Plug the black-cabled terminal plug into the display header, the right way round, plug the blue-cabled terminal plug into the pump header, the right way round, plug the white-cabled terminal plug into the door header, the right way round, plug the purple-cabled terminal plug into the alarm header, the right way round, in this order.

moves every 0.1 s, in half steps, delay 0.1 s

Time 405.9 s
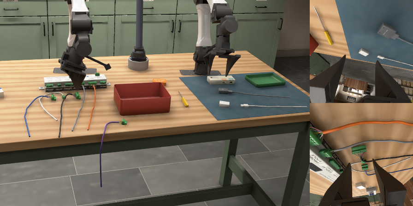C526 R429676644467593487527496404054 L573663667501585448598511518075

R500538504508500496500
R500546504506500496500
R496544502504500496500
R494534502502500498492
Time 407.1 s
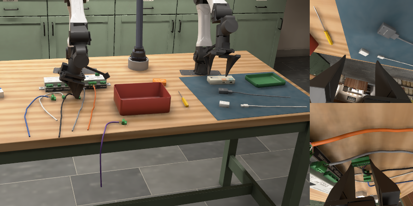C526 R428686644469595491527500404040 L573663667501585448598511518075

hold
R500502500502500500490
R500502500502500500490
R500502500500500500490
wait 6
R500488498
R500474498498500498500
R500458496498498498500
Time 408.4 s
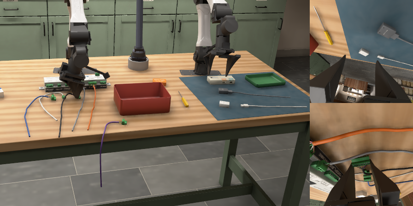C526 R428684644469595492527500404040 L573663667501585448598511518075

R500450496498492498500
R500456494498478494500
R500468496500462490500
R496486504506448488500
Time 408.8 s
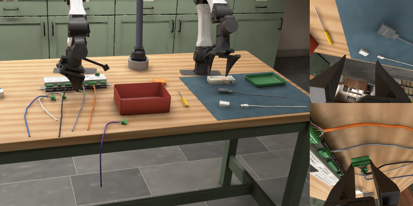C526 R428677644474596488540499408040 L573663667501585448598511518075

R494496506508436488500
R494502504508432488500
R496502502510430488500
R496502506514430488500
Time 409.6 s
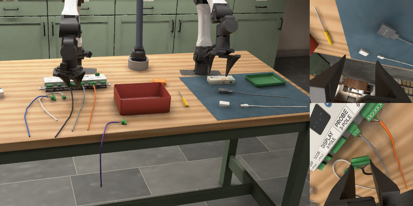C526 R425678647498600494598501480040 L573663667501585448598511518075

R494504510518430498500
R492508516518440500500
R488512522514452504500
R488514522508470504500
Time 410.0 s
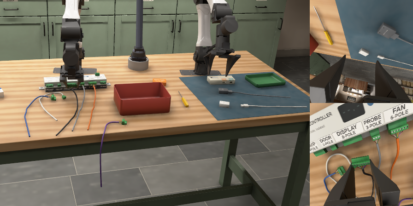C526 R423679650497600504598502521040 L573663667501585448598511518075

R490514522502486500500
R492510522
R494504518
R496500510
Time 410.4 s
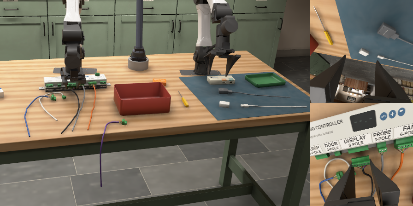C526 R422682654497600505596501527040 L573663667501585448598511518075

R496498508
hold
hold
hold
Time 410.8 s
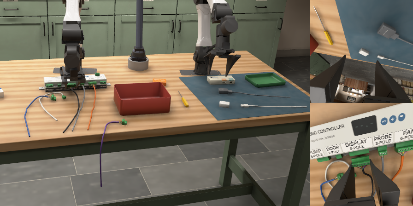C526 R421682655497600506596501527040 L573663667501585448598511518075

R502500502498498500500
R502500504
R500500506
R500502508
R498500512502500500500
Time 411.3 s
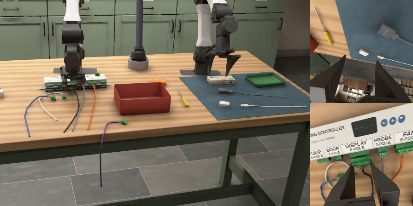C526 R422682656497600505596502527040 L573663667501585448598511518075

R494498516504500500500
R492496522508500502500
R492496532512500502500
R492496536514500502500
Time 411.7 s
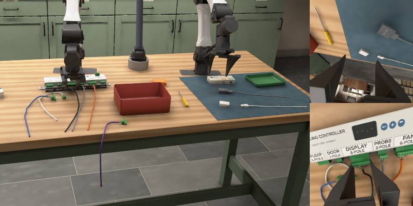C526 R421682657497600507596501527040 L573663667501585448598511518075

R491496538
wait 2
R494492530512500502500
R494488524510500502500
R492486530512500504500
R491486540518500504500
R485484564528500506500
R479482590538500507500
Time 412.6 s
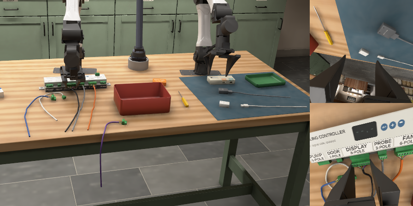C526 R421682658497600506596501527040 L573663667501585448598511518075

R474474616550500511500
R468466644564500513500
R462456671576500517500
R459444697588500519500
R453432723602500521500
R447420741614498522500
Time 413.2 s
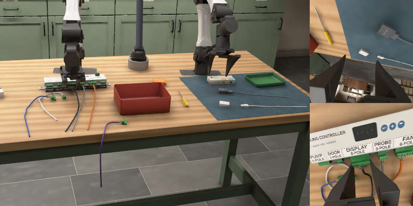C526 R420682659497600507596501527040 L573663667501585448598511518075

R445414741616488522500
R443414739616480520500
R441414737614482520500
R441414737614492524500
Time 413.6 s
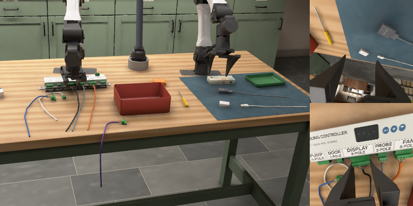C526 R420682660497600507594500533040 L573663667500585448598511518075

R447414739614512528500
R451414741612530532500
R453414741612528530500
R455414739614512526500
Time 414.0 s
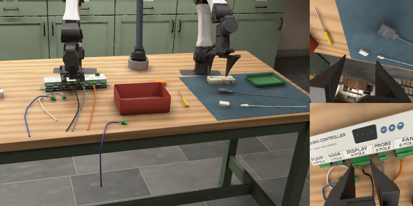C526 R420682660497600507598501521040 L573663667501585448598511518075

R451414735616484520500
R445414733616466516500
R445414731616468518500
R445414729614484522500
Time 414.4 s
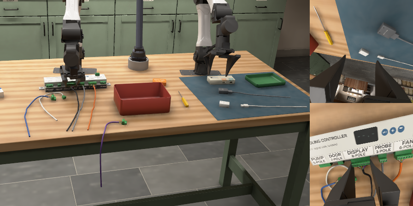C526 R420682661497600508595500531040 L573663667501585448598511518075

R449414731612508528500
R455414733610526530500
R457416733612526530500
R457414731612516526500
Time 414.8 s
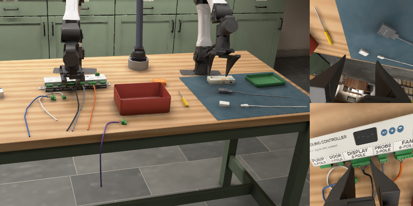C526 R420682661497600508597501525040 L573663667501585448598511518075

R453414731612500524500
R449416731614488522500
hold
R453418721608496523500
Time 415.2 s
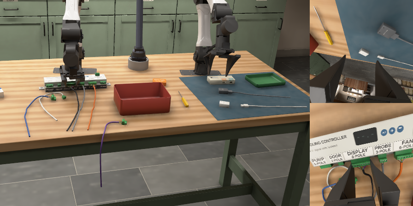C526 R420682659498600506596501527040 L573663667501585448598511518075

R462442675584498519500
R474472622556498513500
R487488560526498506500
R496498502500500502500
R504500464484500498500
R507500440474500496500
R509498438472498496500
R507498442474500496500
R502500468486500498500
R498500494496500502500
R498498498498498502500
R496500496498500500500
R496500496
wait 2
R498500500500498502500
R500502502502498502504
hold
R498502500502500502511
hold
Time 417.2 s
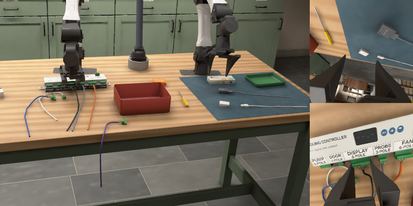C526 R421682660497600506596501527050 L573663667501585448598511518075

R500500500
hold
hold
R500488496498500500500
R502476494496502498500
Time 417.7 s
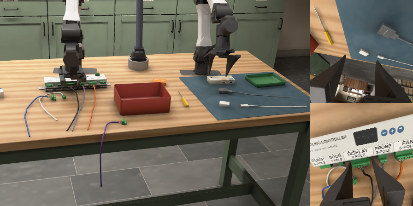C526 R420682660497600507596501527051 L573663667501585448598511518075

R502464488496506498500
R500458484494514498500
R496462474488528496500
R488474470484544496500
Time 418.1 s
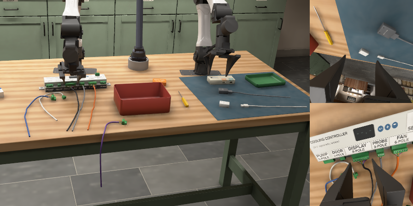C526 R420676657499600503598500520051 L573663667501585448598511518075

R480488470482558498500
R476494472480566502496
R474496468478568504500
R474498466478568506500
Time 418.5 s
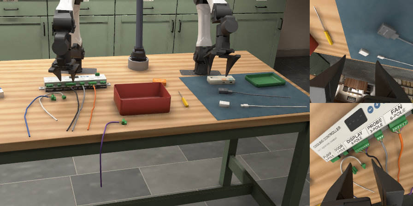C526 R416673651498600492598501480047 L573663667501585448598511518075

R474498466478570508500
R474498466480570508495
R474498464482570510500
R474500464482570514500
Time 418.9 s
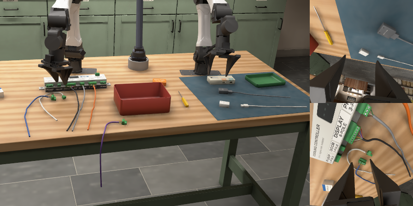C526 R411673644486597482578500437042 L573663667501585448598511518075

R476500466486570516500
R474502470488566516500
R480504474490556516500
R484508482494546514500
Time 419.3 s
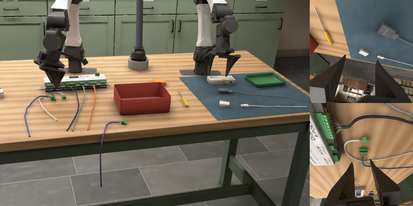C526 R406674638467593484541499409042 L573663667501585448598511518075

R490512488498530508500
R494514494500514504500
R498510498500504502500
hold
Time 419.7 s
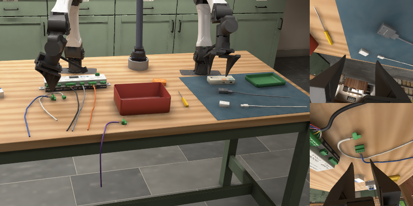C526 R405676636460591489524499403042 L573663667501585448598511518075

hold
hold
R504514502500500508497
R508526502498500514500
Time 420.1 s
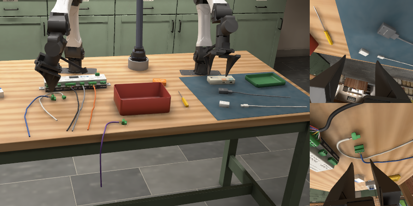C526 R405676636458590489524499403039 L573663667501585448598511518075

R508536504496500520500
R504540502494500522500
R496536502496500516500
R488530500500500508500
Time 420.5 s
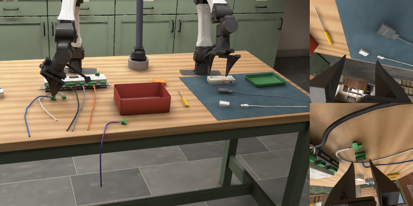C526 R406683637448584486524499403039 L573663667501585448598511518075

R488522498500500502497
hold
R496508502
R498506502
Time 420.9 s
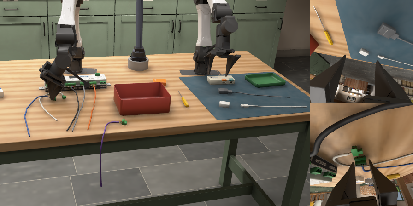C526 R404685636447584486524499403036 L573663667500585448598511518075

R498506502502500500482
hold
hold
hold
R498504502502500500490
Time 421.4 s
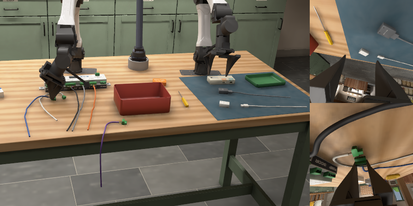C526 R404686637447584486524499403025 L573663667501585448598511518075

R498504502502500500490
R500504500502500500490
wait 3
R498504502
hold
hold
R500490498500500500500
R500474498498500500500
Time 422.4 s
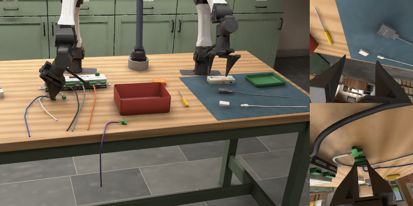C526 R404685636447584486525499403025 L573663667501585448598511518075

R498458498498498498500
R500452498498492496500
R502458498498478496500
R500472500500462494500
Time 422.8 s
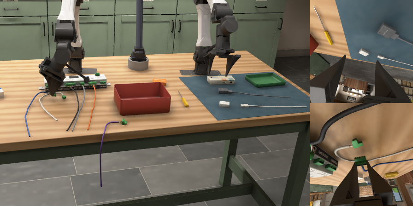C526 R404679636449584484529499404025 L573663667501585448598511518075

R498484504502446492500
R496494506504434490500
R498500506506428490500
R498500504508428492500
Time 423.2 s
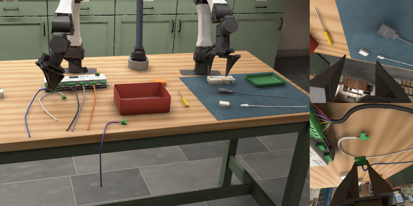C526 R404676638463588469563499422025 L573663667501585448598511518075

R498498504508428494500
R498496504508428494500
R498500508510428494500
R498502510512430496500
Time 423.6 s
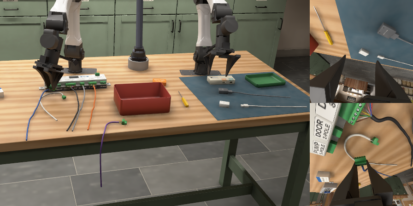C526 R404677639486592463593499462025 L573663667501585448598511518075

R496502510512428498500
R496504510512430500500
R496510518512438500500
R496514524512452500500
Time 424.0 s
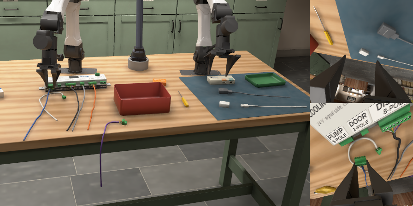C526 R403678642504595468599500510025 L573663667501585448598511518075

R494514524506470500500
R492512522500484500500
R494510522
R496506518500498500500
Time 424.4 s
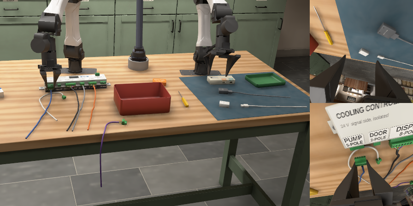C526 R402680646509596472596499529025 L573663667501585448598511518075

R496502512
R498500508
hold
hold
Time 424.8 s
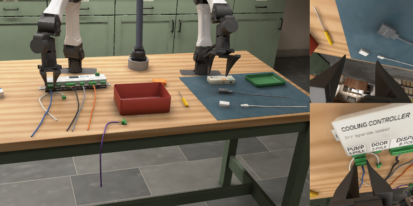C526 R401681648509596473596499529025 L573663667501585448598511518075

hold
R500498502502500500500
R498498504506500502500
R494498508
R494498510504500502500
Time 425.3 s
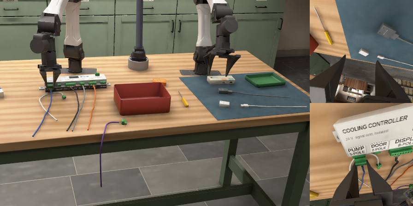C526 R401681649508597475596499528025 L573663667501585448598511518075

R498500514504500502500
R498502520506500502500
R498504528508500500500
R499506540514502500500
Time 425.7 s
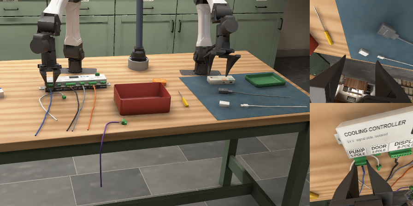C526 R400681650508597476596499529025 L573663667501585448598511518075

R499506542516502502500
R499506542
hold
hold
R498510534514502500500
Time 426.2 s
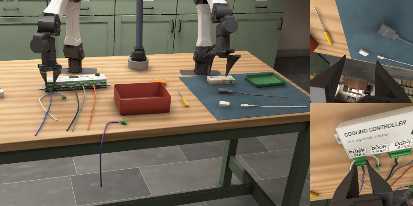C526 R400681650508597476596499529025 L573663667501585448598511518075

R498514526512502500500
R498514534516502502500
R499516546520502502500
R495514570528504502500
R495514594538504503500
R496512624550504503500
R496512652562506503500
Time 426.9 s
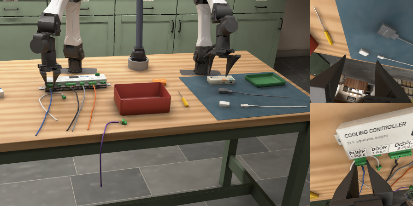C526 R400681651507597477596500529025 L573663667501585448598511518075

R495508682576508505500
R495502710588508505500
R495496738600508507500
R496490760612506506500
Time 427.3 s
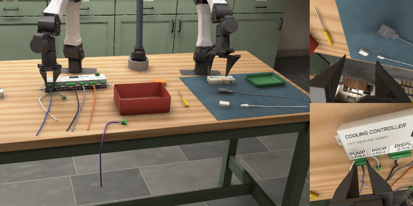C526 R400681652507597477596500528025 L573663667501585448598511518075

R496488764614502504500
R498488760612498504500
R498488760
R496488760
